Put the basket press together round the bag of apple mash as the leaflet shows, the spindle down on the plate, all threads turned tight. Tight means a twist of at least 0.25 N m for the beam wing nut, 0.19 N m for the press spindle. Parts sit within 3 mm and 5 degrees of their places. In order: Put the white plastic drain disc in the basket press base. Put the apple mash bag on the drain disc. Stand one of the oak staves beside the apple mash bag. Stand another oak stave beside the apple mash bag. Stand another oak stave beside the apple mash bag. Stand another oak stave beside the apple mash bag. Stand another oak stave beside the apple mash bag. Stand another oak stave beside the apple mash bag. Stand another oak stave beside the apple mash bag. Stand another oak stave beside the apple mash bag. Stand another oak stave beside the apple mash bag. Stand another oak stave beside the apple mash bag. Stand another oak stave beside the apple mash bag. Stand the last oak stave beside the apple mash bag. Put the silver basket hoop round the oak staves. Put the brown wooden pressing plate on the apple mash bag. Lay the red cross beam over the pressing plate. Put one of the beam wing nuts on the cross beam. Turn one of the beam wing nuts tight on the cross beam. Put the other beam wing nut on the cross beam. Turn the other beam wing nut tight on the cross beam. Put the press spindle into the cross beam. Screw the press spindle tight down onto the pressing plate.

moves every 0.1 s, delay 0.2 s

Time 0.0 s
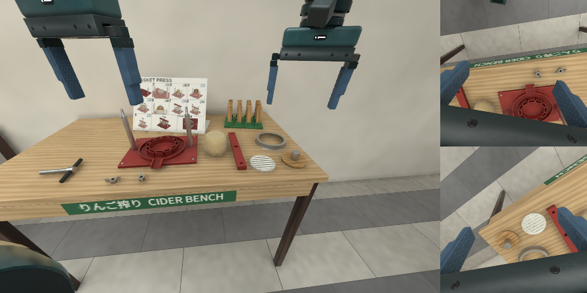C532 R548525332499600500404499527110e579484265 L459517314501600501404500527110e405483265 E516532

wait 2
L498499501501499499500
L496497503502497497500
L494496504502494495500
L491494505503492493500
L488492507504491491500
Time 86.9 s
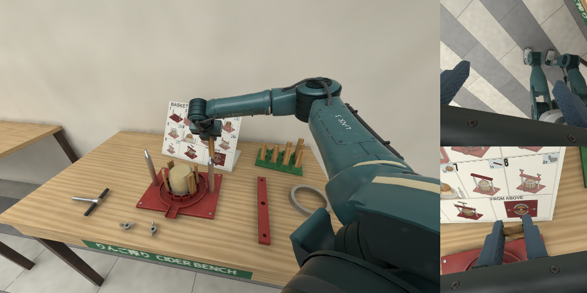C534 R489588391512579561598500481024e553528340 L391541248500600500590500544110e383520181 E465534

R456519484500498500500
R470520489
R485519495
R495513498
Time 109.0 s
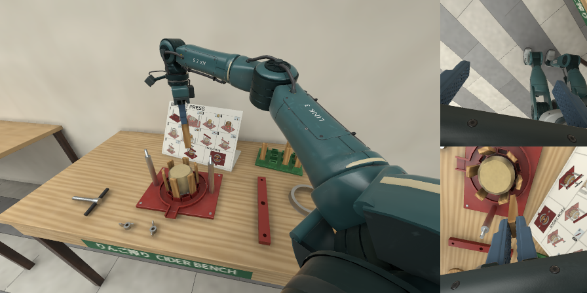C534 R469563380500600499469501595009e527520335 L391541248500600500590500544110e383520181 E465534

R485552504501498500500
R495555503
R499553501500499501500
R501542501
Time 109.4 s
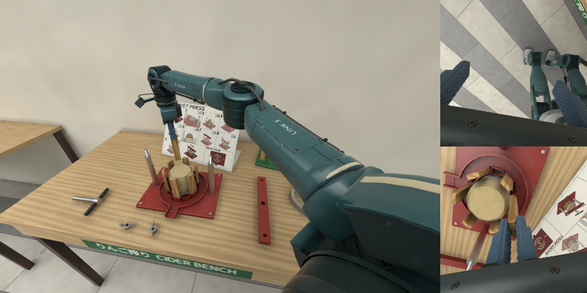C534 R460587382501600500465500594009e517531334 L391541248500600500590500544110e383520181 E465534

R501529501
R500515500
hold
hold
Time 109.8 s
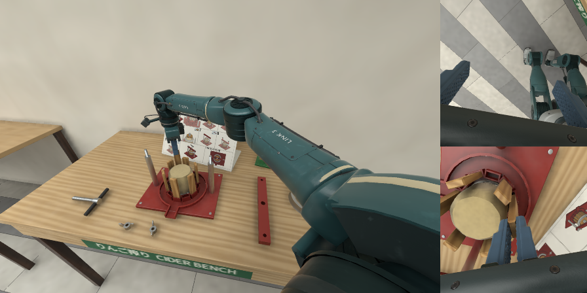C534 R460598382500600500465500594009e519538335 L391541248500600500590500544110e383520181 E465534

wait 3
R500502500
R501504500
R501506499
R500505500
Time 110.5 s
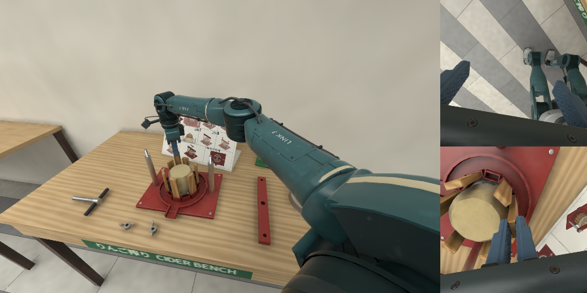C534 R460598382500600500465500594009e519538335 L391541248500600500590500544110e383520181 E465534

R499505500
R499505500
R500506500
R500506500
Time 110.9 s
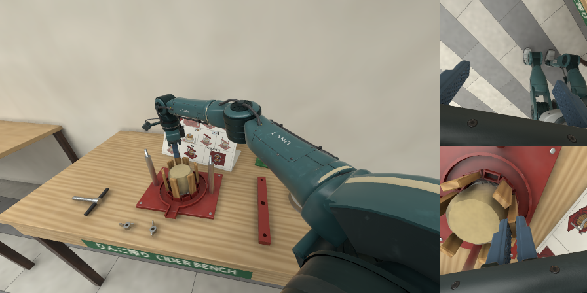C534 R460600382500600500465500594009e519539335 L391541248500600500590500544110e383520181 E465534

R500505500
R500505500
R500505500
R500505500
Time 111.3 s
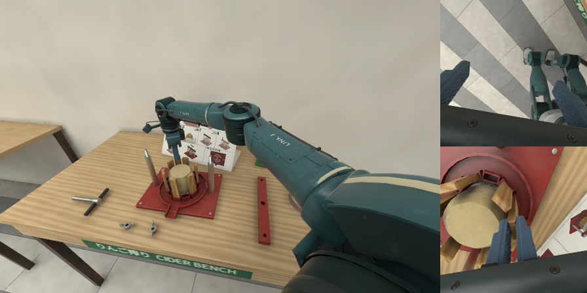C534 R460603382500600500465500594009e519541335 L391541248500600500590500544110e383520181 E465534

R500505500
R500505500
hold
R500501500
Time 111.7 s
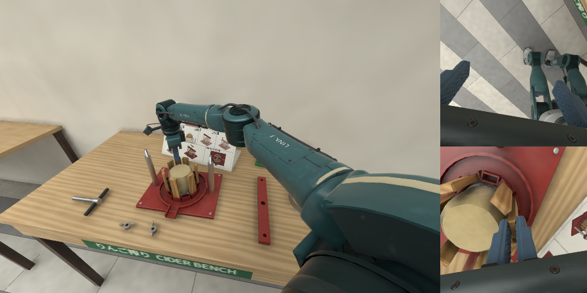C534 R461605382500600500465500594009e518542335 L391541248500600500590500544110e383520181 E465534

hold
hold
R500500500500500500513
hold
hold
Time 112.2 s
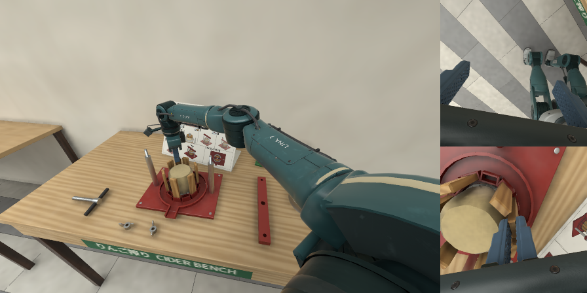C534 R460605382500600500465500594009e518542335 L391541248500600500590500544110e383520181 E465534

hold
R501495500
R502485500
R512480502500502500506e514484506
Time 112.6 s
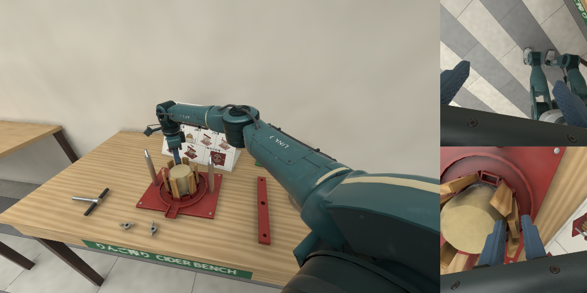C534 R461605382500600500465500594022e519541335 L391541248500600500590500544110e383520181 E465534

R527483505500504500500
R542489507499505500500
R550493508499506500500
R553496508500507500500
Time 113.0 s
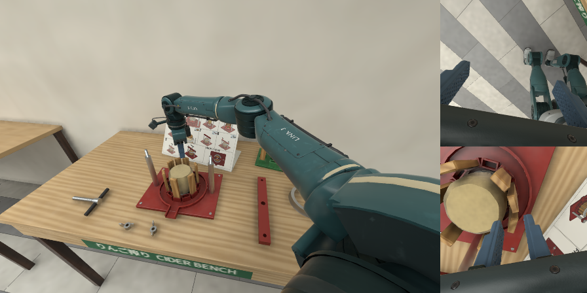C534 R471598383500600500469500595028e531536339 L391541248500600500590500544110e383520181 E465534

R554498508500508500500
R553498509500509500500
R554498509499510499500
R554498508499510499500
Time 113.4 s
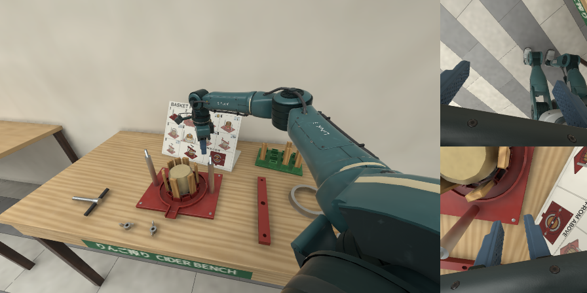C534 R497597387500600500482500598028e553534341 L391541248500600500590500544110e383520181 E465534

R554498508500510500500
R554499509500510500500
R554499509500511500500
R553499508500511499500e531499489
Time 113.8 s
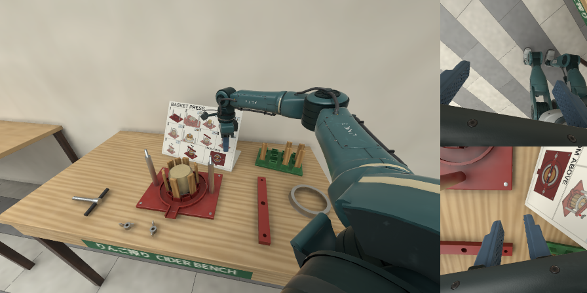C534 R518596391500600500496500600028e571534338 L391541248500600500590500544110e383520181 E465534

R553498508500510499500e528499489
R553498509500510500500e526502489
R554499509500510500500e524504489
R554499508500510500500e522502488
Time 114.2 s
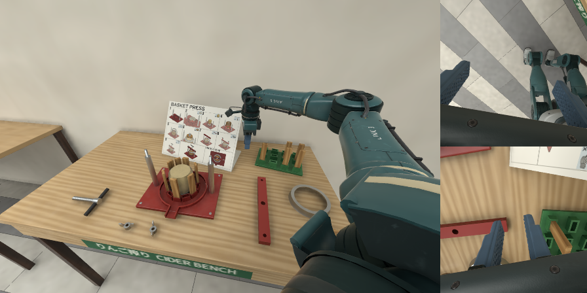C534 R541595394500600500512500599028e584535333 L391541248500600500590500544110e383520181 E465534

R554499508500509500500
R553499509500508500500
R553500509500508499500
R552502508500508499500
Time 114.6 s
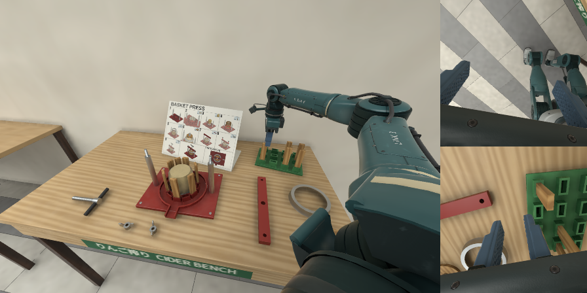C534 R564594398499600500525500597028e592535328 L391541248500600500590500544110e383520181 E465534

R549505508500506500500
R538509506500504500500
R521514504
R508513502500501499500
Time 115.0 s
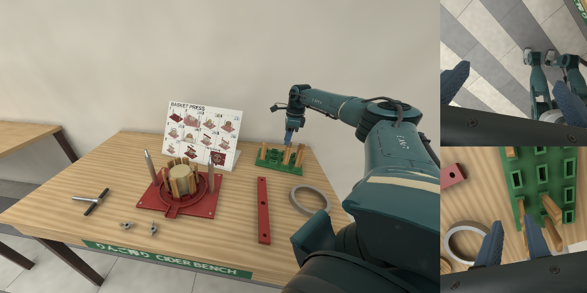C534 R586597401499600500534501594028e594537327 L391541248500600500590500544110e383520181 E465534

R502507501
hold
hold
R499505500501500500500
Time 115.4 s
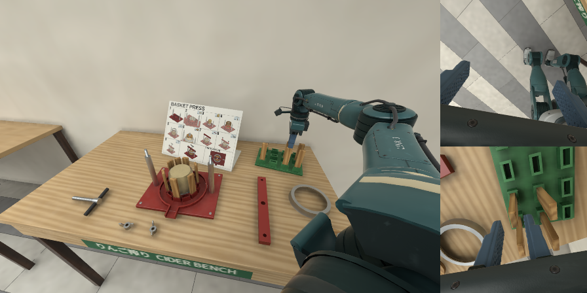C534 R587600401500600499535500594028e594538327 L391541248500600500590500544110e383520181 E465534

R499511499
R499513499
R499512500
R500507500
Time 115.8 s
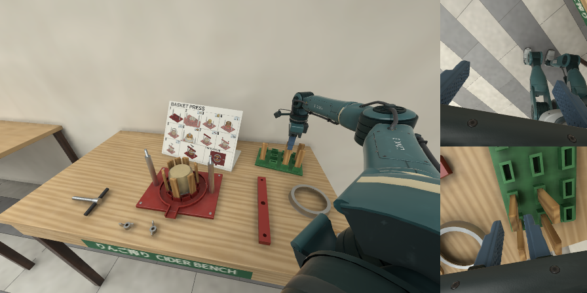C534 R587604401500600500535500594028e594539327 L391541248500600500590500544110e383520181 E465534

hold
R500500500
R500500500500500500472
hold
hold
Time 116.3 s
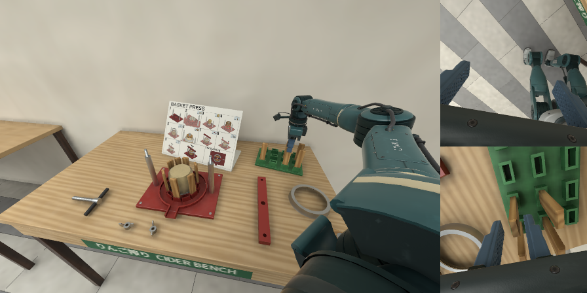C534 R587606401500600500535500594028e594540327 L391541248500600500590500544110e383520181 E465534

hold
hold
hold
R500498500
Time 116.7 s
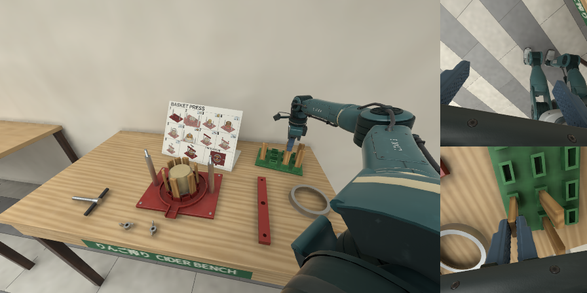C534 R587606401500600500535500594009e594540327 L391541248500600500590500544110e383520181 E465534

R500488500
R498476500
R492466499500502500500
R484463496500504500500
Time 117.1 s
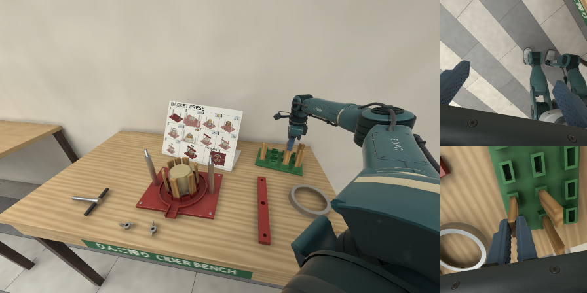C534 R586601401500600500535500594009e595538327 L391541248500600500590500544110e383520181 E465534

R470470492500507500500
R457479489500509500500e499491500
R450486488500511500500
R449489488499513500500
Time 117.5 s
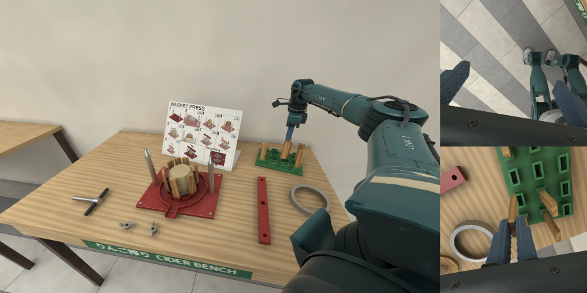C534 R577589399500600501542499591009e595535326 L391541248500600500590500544110e383520181 E465534

R449491488499514501500
R448490488500514501500
R448490487500515500500
R448490487500517500500
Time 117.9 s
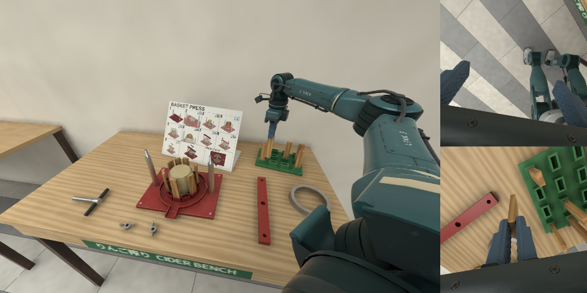C534 R552583393500600501561499580009e591533329 L391541248500600500590500544110e383520181 E465534

R448491488500517500500e476488511
R448491488500517500500
R449489488500518501500
R449490488500518501500
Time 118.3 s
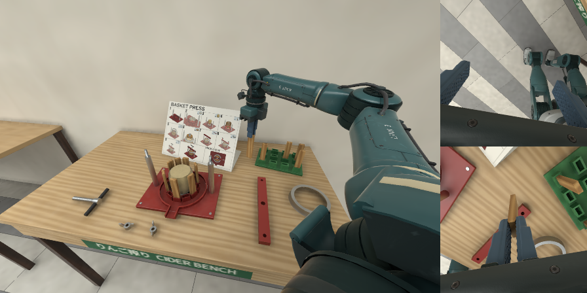C534 R529579388501600501578499562009e581528334 L391541248500600500590500544110e383520181 E465534

R449491488500518500500
R449491488500517500500
R448490487500517501500
R448490487500517501500
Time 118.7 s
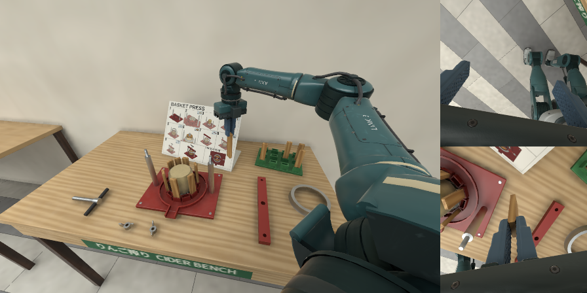C534 R510575383501600501591499542009e566525338 L391541248500600500590500544110e383520181 E465534

R449490488500517500500
R448490488500517500500e455489499
R448490488500516500500
R448490488500514501500
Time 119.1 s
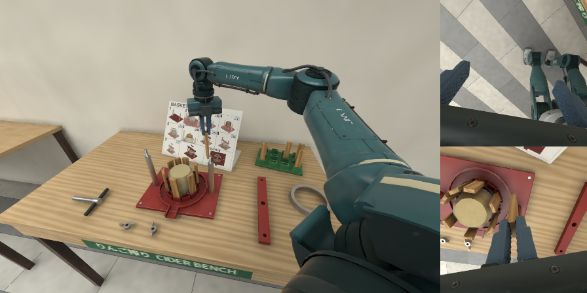C534 R484571377500600500599500515009e548521339 L391541248500600500590500544110e383520181 E465534

R449490488500513501500
R450492488501513500500
R454503489501511500500
R461516491500508500500
